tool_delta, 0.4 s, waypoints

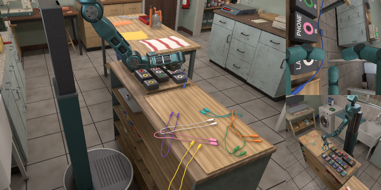R 245 681 1442, 38 41 83, 84 -54 -11, 30, tips 0 -23 136, 20 12 136, -20 11 137. Base. Camera 1717, 1 54 84, 100 -1 0

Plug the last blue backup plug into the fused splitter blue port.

R466509483511504443500t500500500i500500500m500500500 B500500500
